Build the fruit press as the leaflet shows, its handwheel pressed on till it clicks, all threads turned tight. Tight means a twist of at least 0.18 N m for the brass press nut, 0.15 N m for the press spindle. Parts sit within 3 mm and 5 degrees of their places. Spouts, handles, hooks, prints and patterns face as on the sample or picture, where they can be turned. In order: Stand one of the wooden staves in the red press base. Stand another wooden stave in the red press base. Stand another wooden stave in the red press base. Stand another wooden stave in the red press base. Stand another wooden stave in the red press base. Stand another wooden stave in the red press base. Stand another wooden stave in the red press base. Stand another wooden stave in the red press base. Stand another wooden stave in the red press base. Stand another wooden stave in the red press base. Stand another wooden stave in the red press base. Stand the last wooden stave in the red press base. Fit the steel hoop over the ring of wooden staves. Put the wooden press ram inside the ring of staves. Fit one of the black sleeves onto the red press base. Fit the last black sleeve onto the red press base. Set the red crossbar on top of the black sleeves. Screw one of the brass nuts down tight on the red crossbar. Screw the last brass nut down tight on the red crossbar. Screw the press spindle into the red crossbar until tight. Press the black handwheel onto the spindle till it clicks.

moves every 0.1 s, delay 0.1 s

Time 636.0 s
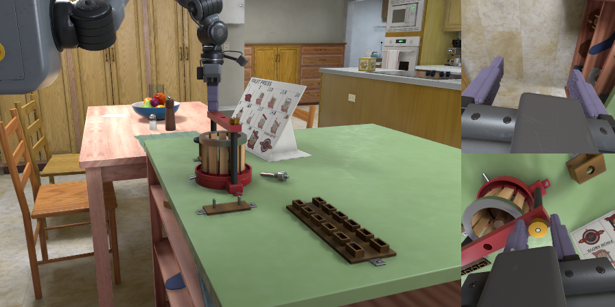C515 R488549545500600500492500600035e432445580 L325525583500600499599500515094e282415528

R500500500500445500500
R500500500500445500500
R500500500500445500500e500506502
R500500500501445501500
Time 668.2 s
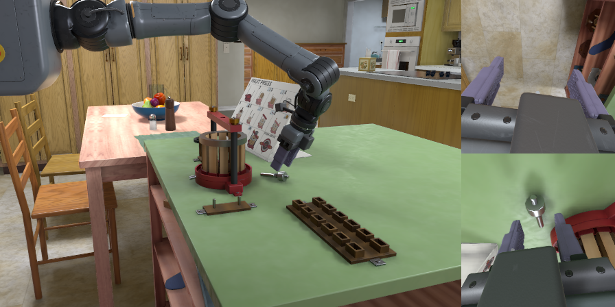C515 R535585519466590528436500423046e499486521 L325525583500600500599500515094e282415528

hold
R500504500
R500508500
R500515500
R500520500500501500500
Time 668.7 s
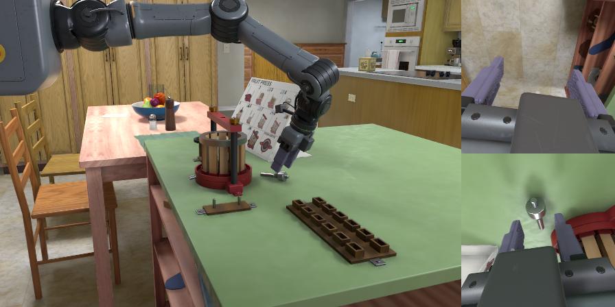C515 R536587519467590528436500423046e499487521 L325525583500600499599500515094e282415528

R500518500
R500511500
R501505500
hold
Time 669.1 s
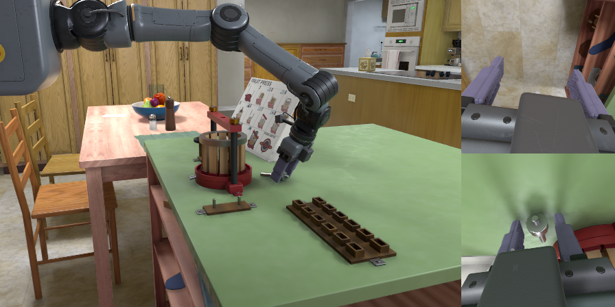C515 R535594519467590528435499424046e500492519 L325525583500600499599500515094e282415528

hold
R500500500500500500460
R500500500500500500460
R500500500500500500460
hold
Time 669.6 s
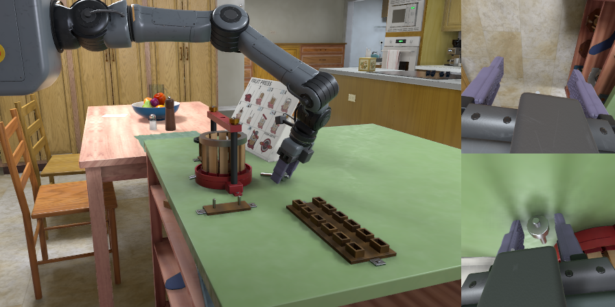C515 R536595519467590528435500424040e500492519 L325525583500600499599500515094e282415528

R500500500500500500467
hold
R499499500
R499493500500500499500
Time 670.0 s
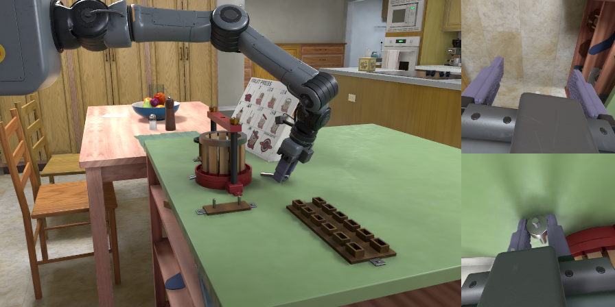C515 R536595519467590528435500424027e500492519 L325525583500600499599500515094e282415528

R499485501499500498500
R498472505497502496500e494461523
R494462508494504493500
R490459511491505490500
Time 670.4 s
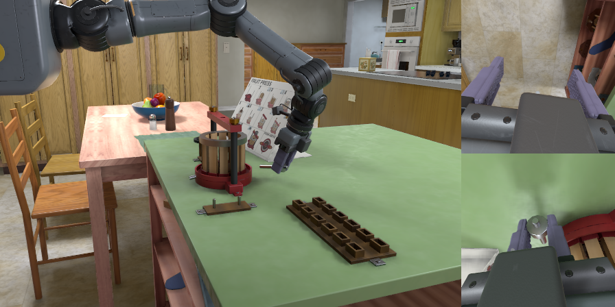C515 R535586520472593526433501426027e498482524 L325524583500600499599500515094e282415528

R487462511489505489500
R485465509487506489500
R485468508487506489500
R485470507487506489500
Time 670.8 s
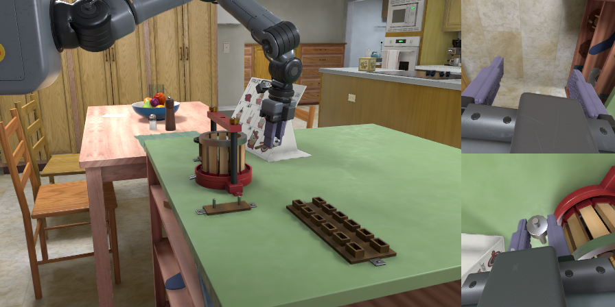C515 R529570524491599510427500432027e485459546 L325525583500600499599500515094e282415528

R485471505487506489500
R484472504487507489500
R484473503486507490500
R484474502486506490500e449494532
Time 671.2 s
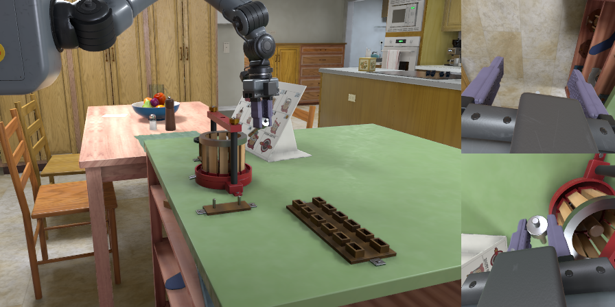C515 R522557526508599491421500439027e465449565 L325525583500600499599500515094e282415528

R485474501486506490500
R484475499486506490500
R483475498485507491500
R483475497485507491500
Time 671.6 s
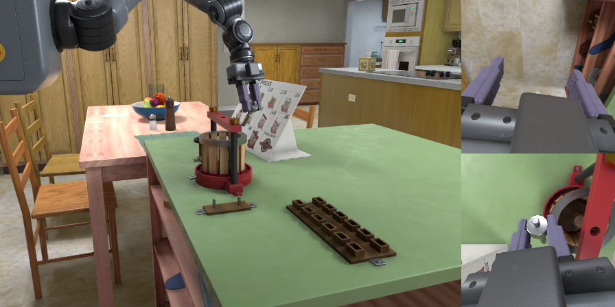C515 R515546526520593468416500446027e442449579 L325525583500600499599500515094e282415528

R483475497485506491500
R482476495485506492500
R481477494484507493500e459517510
R481479493484507493500
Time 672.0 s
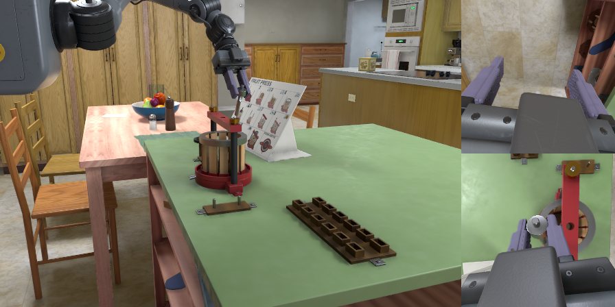C515 R507535524527580446411500455027e421455587 L325525583500600499599500515094e282415528

R481481492484506493500
R480486491484506493500
R481493491485506493500
R487502493489504496500
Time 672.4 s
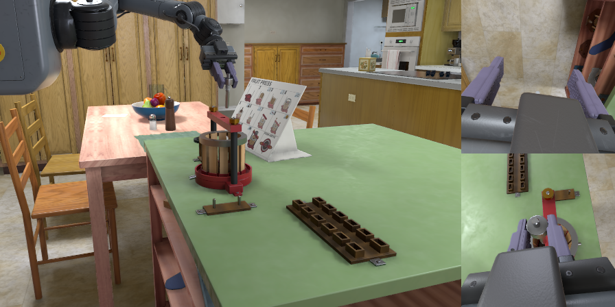C515 R499528521529561426407500463027e405465590 L325525583500600499599500515094e282415528

R493509496494502498500
R498507499
hold
hold
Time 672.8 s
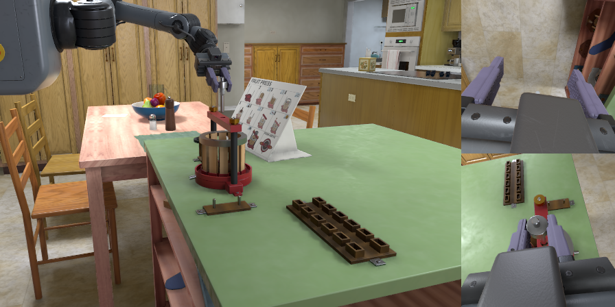C515 R496531520529554421406500466027e400473591 L325525583500600499599500515094e282415528

hold
R501503499
R501506499
R501507499
R500507500
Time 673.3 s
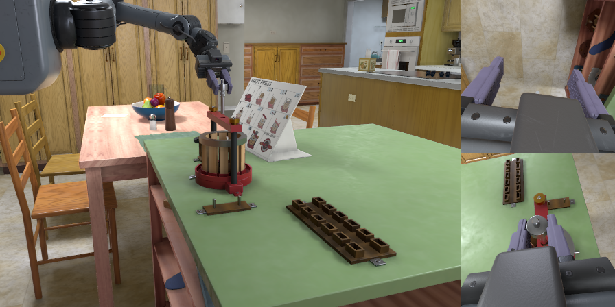C515 R496532519528554421406500466027e401473592 L325525583500600499599500515094e282415528

R500507500
R500506500
R500503500
R500501500
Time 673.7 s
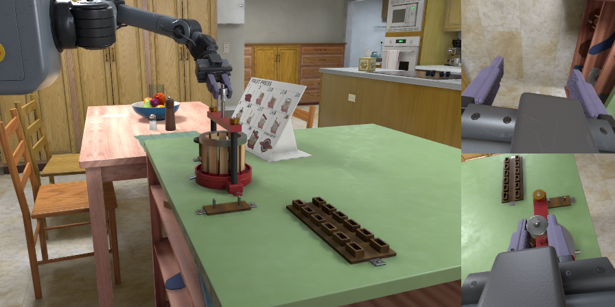C515 R496535519528554421406500466027e402475592 L325525583500600499599500515094e282415528

hold
hold
R500504500e502498500
R500509500
R500515500
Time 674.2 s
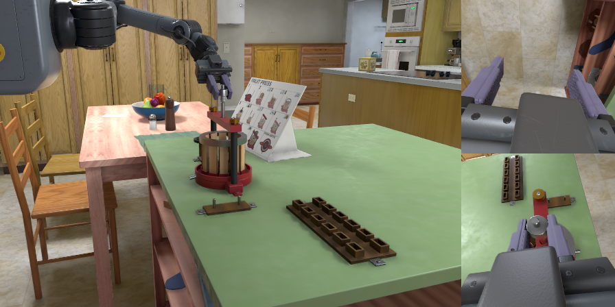C515 R496536519528554421406500466027e402475592 L325525583500600499599500515094e282415528

R500519500
R500518500
R500514501
R500510500
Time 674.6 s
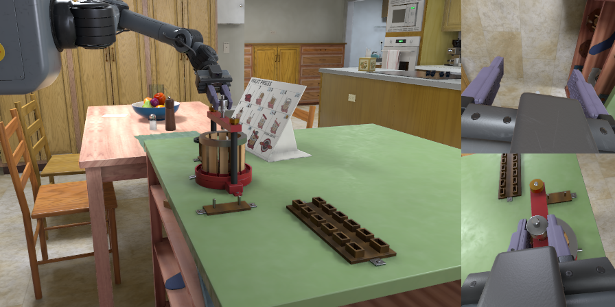C515 R496544519528554421406500466027e404478593 L325525583500600499599500515094e282415528

R500507500
hold
R501501500
hold
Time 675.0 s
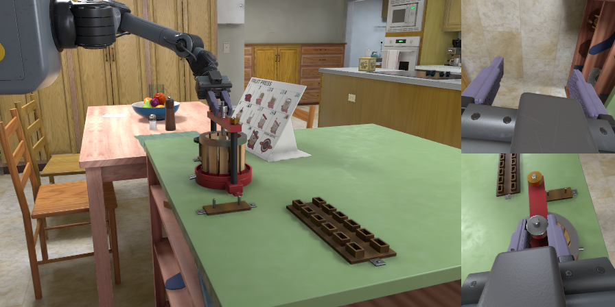C515 R496547519529555421406500466027e405480593 L325525583500600499599500515094e282415528

hold
R501500501500500500513
hold
hold
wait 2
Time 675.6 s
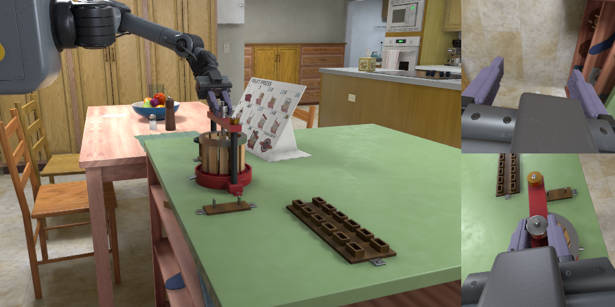C515 R496547519528555421406500467029e405480593 L325525583500600499599500515094e282415528

hold
hold
R500500500504498502500
R500499500508496503500
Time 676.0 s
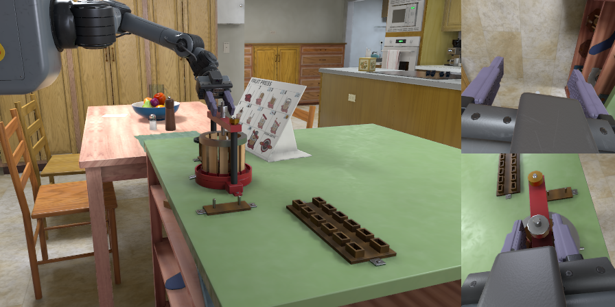C515 R496547519528555422406500466040e405480593 L325525583500600499599500515094e282415528

R500498500511495504500
R499499501513494506500
R500498501514493507500e513469494
R500498500514493507500
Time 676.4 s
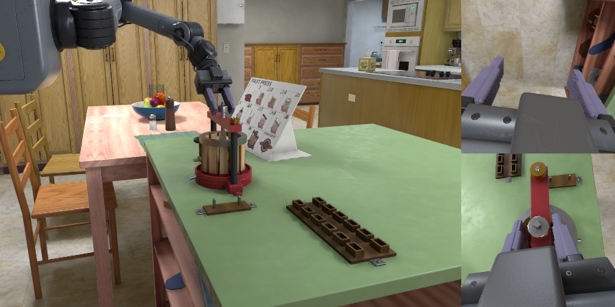C515 R496546520530570435409500458040e407472592 L325525583500600499599500515094e282415528

R500499500514493508500
R500499501514493508500
R500499501514493508500
R499499501514493509500
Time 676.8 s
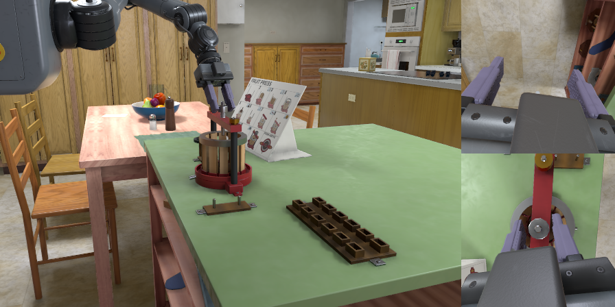C515 R496546520527585455414500448040e416459588 L325525583501600499599500515094e282415528

R499499501513493509500
R499499501513493509500
R499500501513493510500e533472476
R500500501513493510500
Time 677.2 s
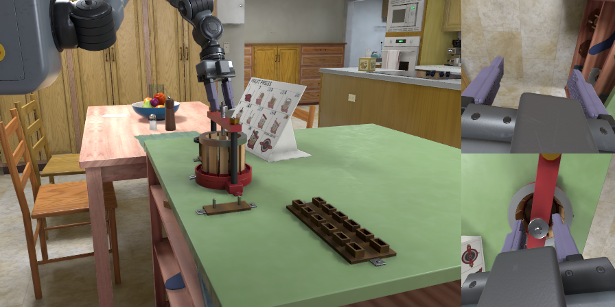C515 R496545520518595476420500439040e429446581 L325525583500600499599500515094e282415528

R499499500512493510500
R498499500511493510500
R499500501509494509500
R500500501507495507500
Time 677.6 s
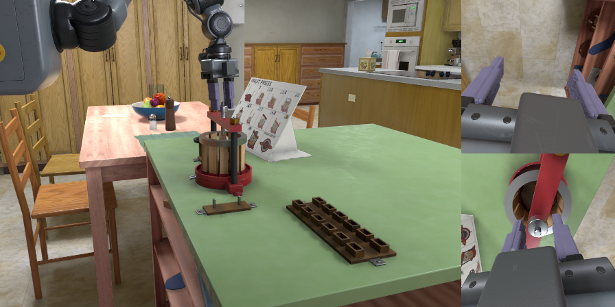C515 R495545520505600495427500431040e443437570 L325525583501600499599500515094e282415528

R500500500504498504500
hold
hold
R500500501500483500500
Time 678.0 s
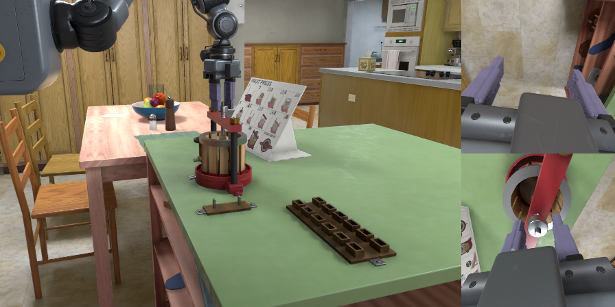C515 R495545521500600500429500429040e449435565 L325525583500600499599500515094e282415528

R500500500500467500500
R500500500500461500500e502504503
R500500500500461500500
R500500500500461500500
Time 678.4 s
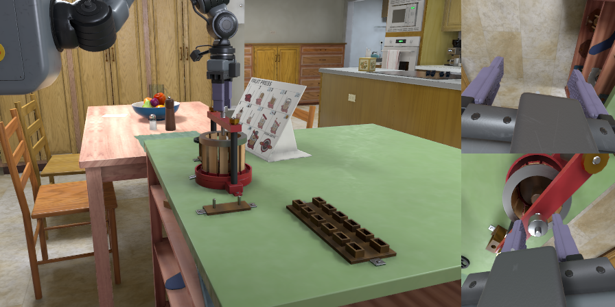C515 R495545521500600500469500405040e449437567 L325524583500600499599500515094e282415528

R500500500500464501500
R500500500500478501500
R500500500500492500500
R500500500
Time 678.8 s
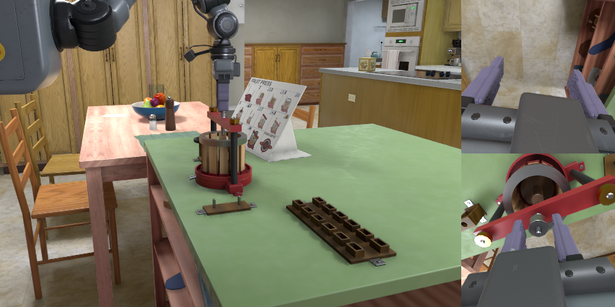C515 R495545521500600499511499401040e449439569 L325525583500600499599500515094e282415528

R500500500500500500492
hold
hold
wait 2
R500500500500500500492
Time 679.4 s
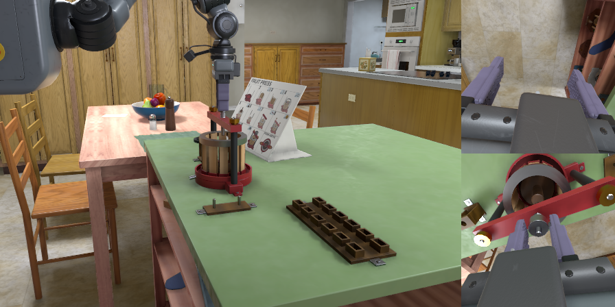C515 R495545521500600499511499401032e449439569 L325525583500600499599500515094e282415528

hold
R500500500500500500492
hold
hold
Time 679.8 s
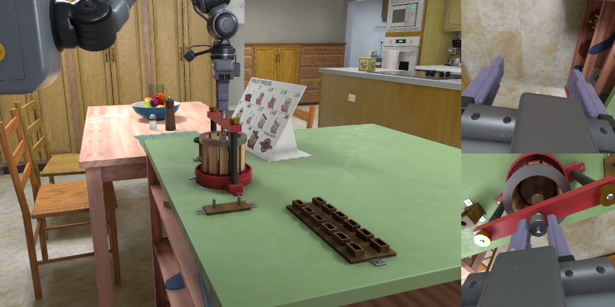C515 R495545521500600499511499401027e449439569 L325525583500600499599500515094e282415528

R500500500500504500500
R500500500500524500500e499494495
R500500500500544500500
R500500500500553499500
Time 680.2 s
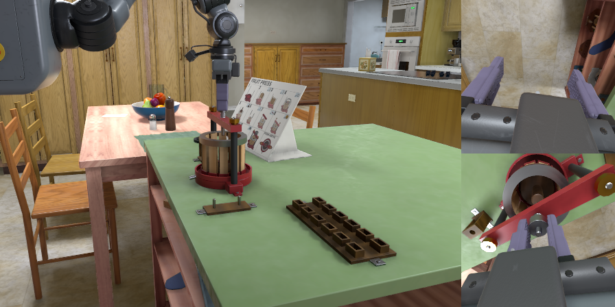C515 R495545521500600500486500401027e449438568 L325525583500600499599500515094e282415528

R500500500500555499500
R500500500500555500500e499491492
R500500499500555500500
R500500499500555500500
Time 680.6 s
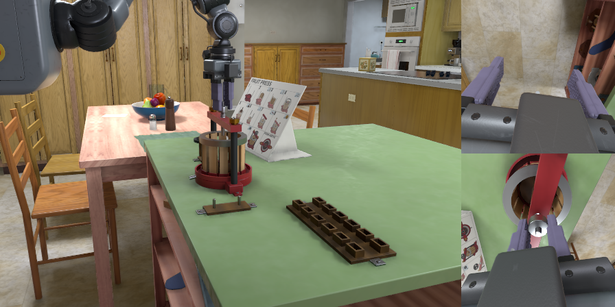C515 R495545521500600500418500443027e449435565 L325525583500600499599500515094e282415528

R500500499499556500500e498491492
R500500499499556500500
R500500499499555500500
R500500499499555500500
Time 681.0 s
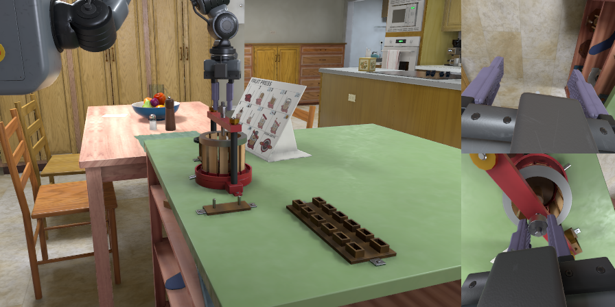C515 R495545521500600500403500523027e448432561 L325525583500600499599500515094e282415528

R499500499500556500500e499491491
R499500499499555500500
R499500499499555500500e498492491
R499500499499556500500
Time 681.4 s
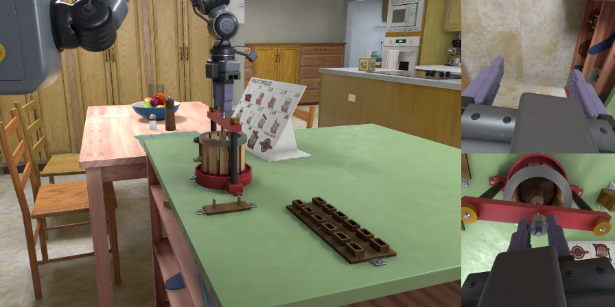C515 R495546521500600500451500587027e448429558 L326525583500600500599500515094e282415528

R499500500499555500500
R499500500499555500500e498493491
R499500500499555500500
R499500500499555500500
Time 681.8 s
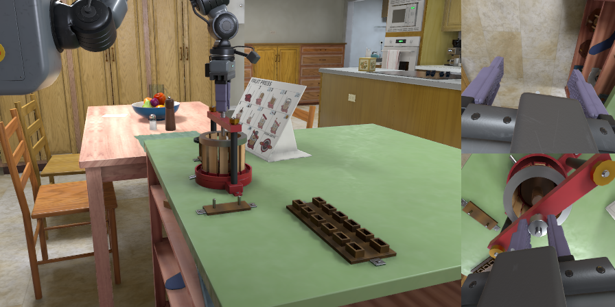C515 R495546521500600500532500595027e448425553 L326525583500600499599500515094e282415528

R499500500499555500500e499493491
R499500500499556500500
R499500500500555500500e500502504
R499500500500555500500
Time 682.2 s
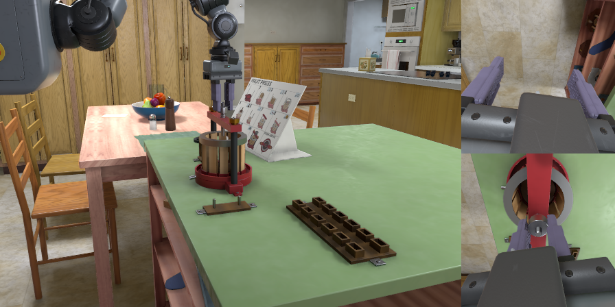C515 R495546521500600500592500539027e448422549 L326525583500600499599500515094e282415528

R499500500500555500500
R500501501500556500500e500502503
R500501501500555500500
R500501500500555500500
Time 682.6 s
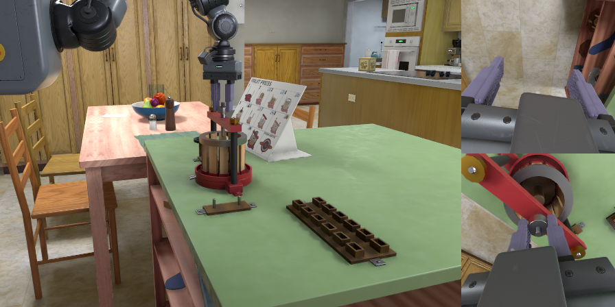C515 R495546521500600500591500458027e448423551 L325525583500600499599500515094e282415528

R500501500500552500500
R500500500500532500500
R500500500500511500500
hold
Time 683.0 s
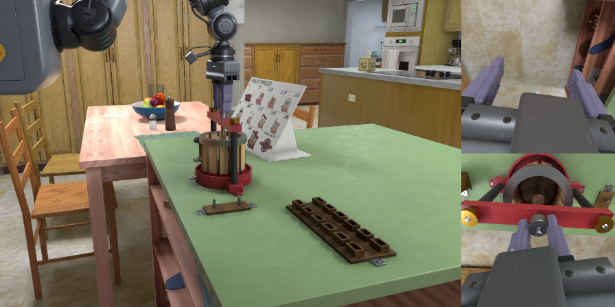C515 R495546521500600500552500415027e448422549 L325525583500600499599500515094e282415528

hold
R500500500500500500510
R500500500500500500509
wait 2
R500500500500496500500
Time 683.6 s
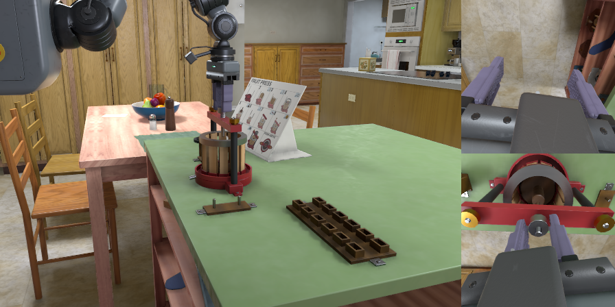C515 R495546521500600500551500414037e448422549 L325525583500600499599500515094e282415528

R500500500500477500500
R500500500500456500500
R500500500500447500500
R500500500500445500500
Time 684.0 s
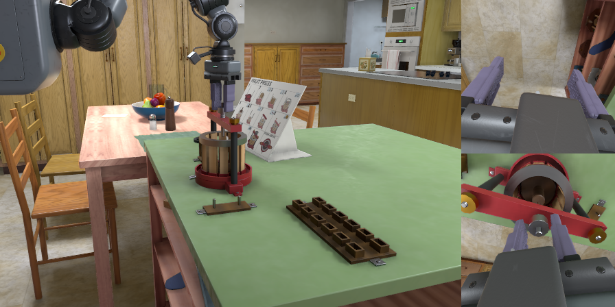C515 R495546521500600500577500437036e448424551 L325525583500600499599500515094e282415528

R500500500500445500500e501506508
R500500500500445501500
R500500500500445501500
R500500500500445500500
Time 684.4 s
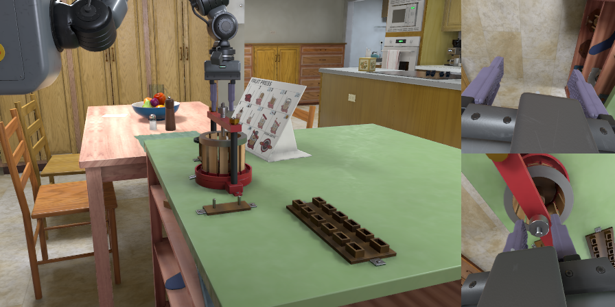C515 R495546521500600500599500514036e448427555 L325525583500600499599500515094e282415528

R500500500501444500500e500506507
R500500500501444500500
R500500500500445500500
R500500500500445500500
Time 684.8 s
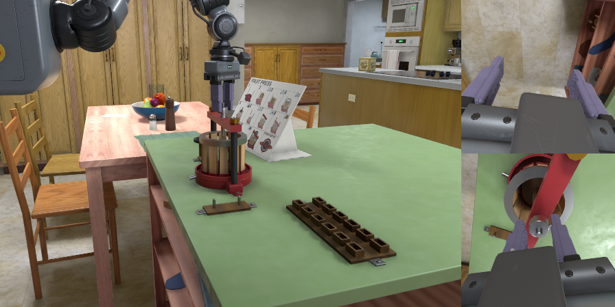C515 R495546521500600500555500583036e448430559 L325525583500600499599500515094e282415528

R500500500500445500500e501506506
R501500500500445500500
R500500500501445501500
R500500500501445501500
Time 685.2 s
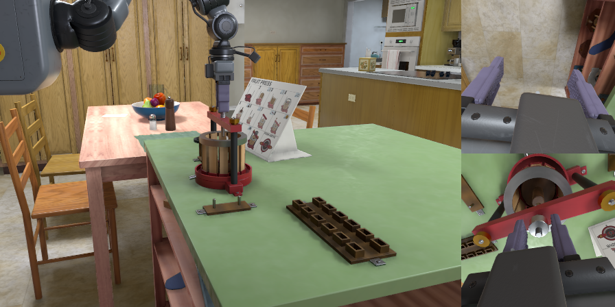C515 R495546521500600499475501597036e449433563 L326525583500600499599500515094e282415528

R500500500500445500500e500506506
R500500500500445500500
R500500500501445500500
R500500500500445500500
